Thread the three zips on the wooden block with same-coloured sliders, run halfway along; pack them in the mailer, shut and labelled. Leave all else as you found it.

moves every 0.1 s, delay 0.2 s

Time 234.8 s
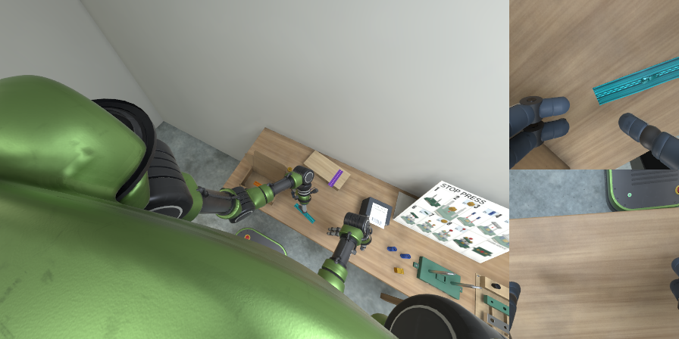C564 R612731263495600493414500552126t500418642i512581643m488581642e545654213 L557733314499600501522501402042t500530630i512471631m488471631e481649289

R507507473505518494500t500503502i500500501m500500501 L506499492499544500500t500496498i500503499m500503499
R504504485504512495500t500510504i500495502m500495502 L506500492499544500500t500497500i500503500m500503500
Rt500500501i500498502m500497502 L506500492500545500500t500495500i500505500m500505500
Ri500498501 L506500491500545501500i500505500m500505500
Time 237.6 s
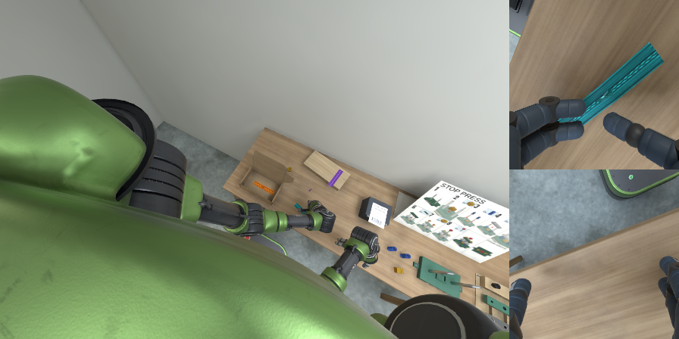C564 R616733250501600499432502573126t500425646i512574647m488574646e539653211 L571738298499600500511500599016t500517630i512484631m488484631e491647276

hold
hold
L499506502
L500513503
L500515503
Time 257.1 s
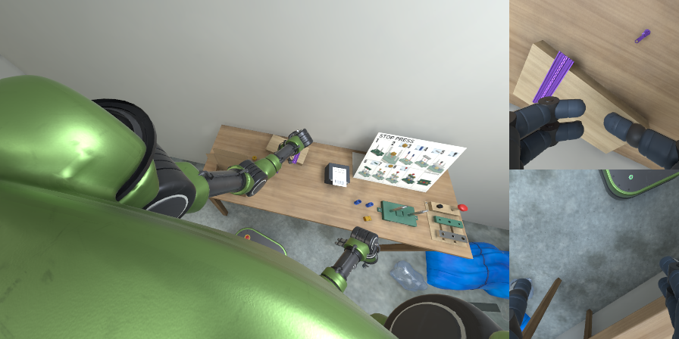C564 R616733250501600499432502573126t500425646i512574647m488574646e539653210 L543717382515595527402518490016t500517629i512484630m488484631e492638310

R499528499e502525501 L499528499e502523502
R500530499e502527502 L499530500e502524502
R500529500e501527501 L499529500e502525502
R500524500e500527500 L499524500e500526500
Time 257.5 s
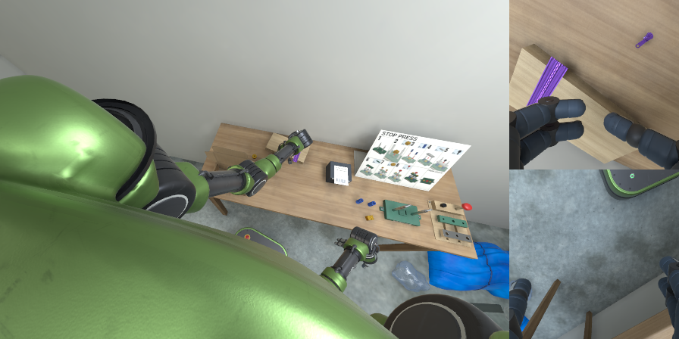C564 R616734250501600499432502573126t500425646i512574647m488574646e539652211 L543718382515595527402518490016t500517629i512484630m488484631e492637311

R499516499e499523499 L499516499e499524499
hold
R499502499
hold
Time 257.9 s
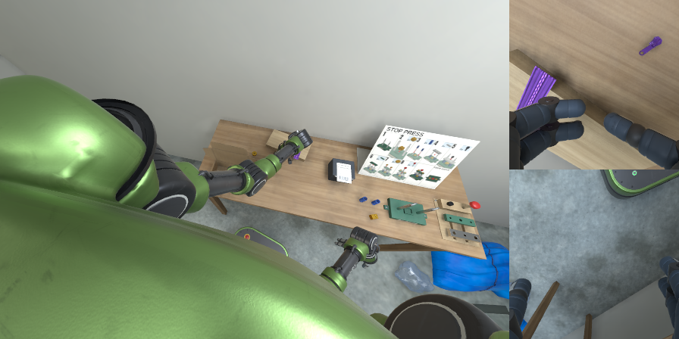C564 R616734250501600499432502573126t500425646i512574647m488574646e539653211 L543717382515595527402518490016t500517629i512484630m488484631e492638310

hold
hold
L493500490493500504500
L487501479486500507500
L482505471482500510500
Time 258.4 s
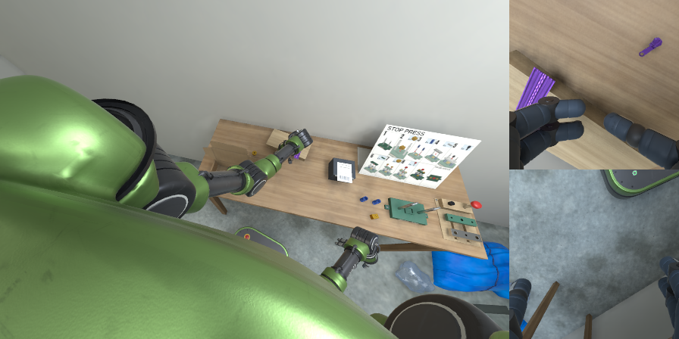C564 R616733250501600499432502573126t500425646i512574647m488574646e539653211 L543716382515595527402518490016t500517629i512484630m488484631e492638310

L480510469481500510500
L484515474484500509500
L489516483488499506500
L494513491
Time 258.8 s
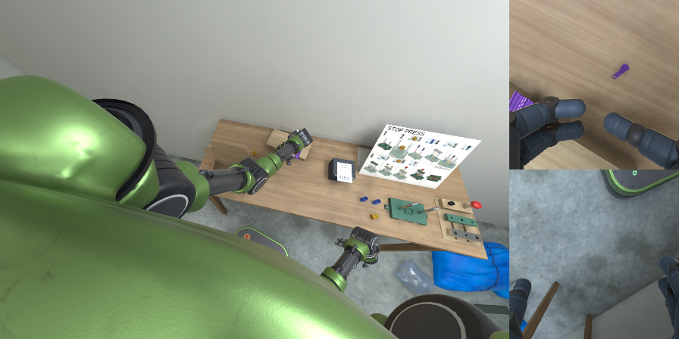C564 R616733250501600499432502573126t500425646i512574647m488574646e539653211 L538718374506599510401507488016t500517629i512484630m488484631e493637312

hold
hold
hold
hold
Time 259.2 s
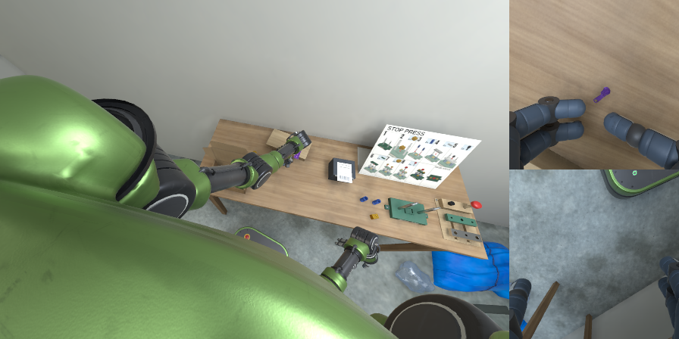C564 R616733250501600499432502573126t500425646i512574647m488574646e539653211 L535723369500600500401500487016t500517629i512484630m488484631e496633315

hold
L499506500500501500500
L499513500500502500500
L499516499
L499514499
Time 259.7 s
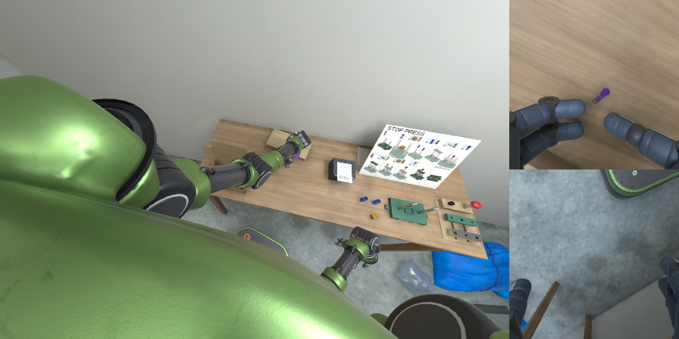C564 R616733250501600499432502573126t500425646i512574647m488574646e539653211 L535723369500600500401500487016t500517629i512484630m488484631e496633316

L499510499
L499507499
L499504499
hold
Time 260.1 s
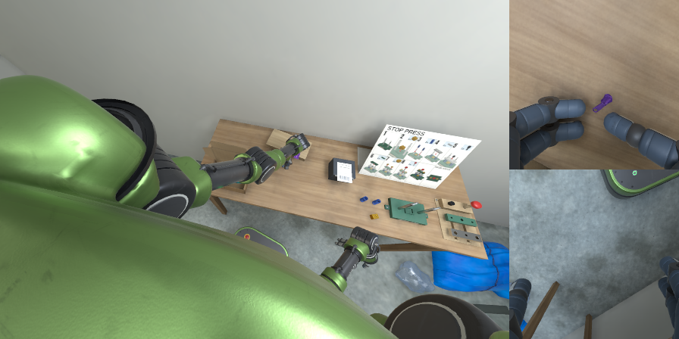C564 R616733250501600499432502573126t500425646i512574647m488574646e539653211 L535729369500600500401500489016t500517629i512484630m488484631e500629319

hold
hold
Lt500497501i500504500m500504500
Lt500496501m500505500
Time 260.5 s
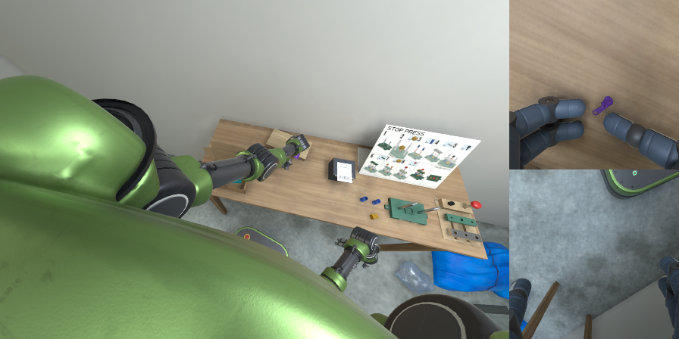C564 R616733250501600499432502573126t500425646i512574647m488574646e539653211 L535730370500600500401500489016t500517629i512484630m488484631e501627320

Li500505500m500505500
Lt500496500i500505500m500505500
Lt500496500i500505500m500505500
Lt500496500i500505500m500505500
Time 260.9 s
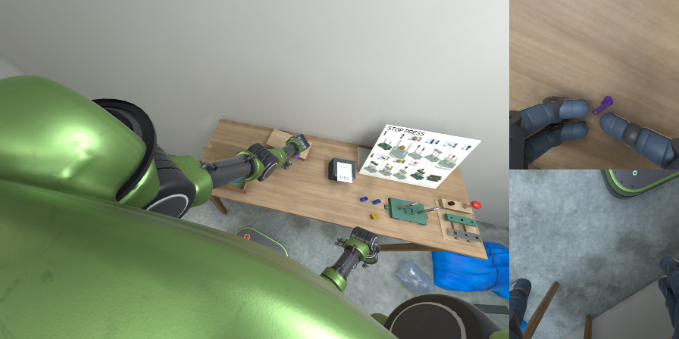C564 R616733250501600499432502573126t500425646i512574647m488574646e539653211 L535730370500600500401500489008t500514629i512488630m488488631e501627320

Lt500496501i500505500m500505500
Lt500496501i500505500m500504500
Lt500496501
Lt500499500i500501499m500501499
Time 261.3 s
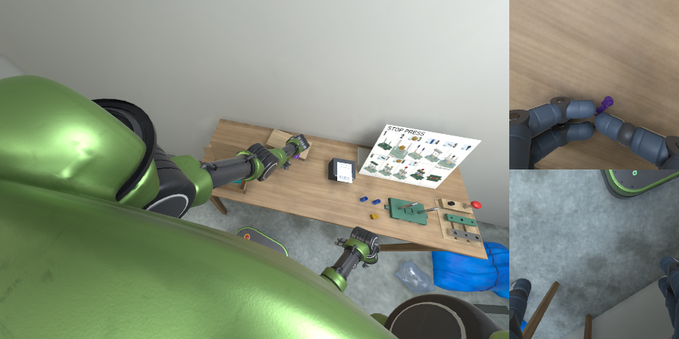C564 R616733250501600499432502573126t500425646i512574647m488574646e539653211 L535730370500600500401500489000t500509628i512493630m488493631e501627320

Lt500497497i500504497m500504497
Lt500494495i500506496m500506496
Lt500493494i500507495m500506496
Lt500493495i500507496m500506497
L499498499t500496498i500504498m500503499
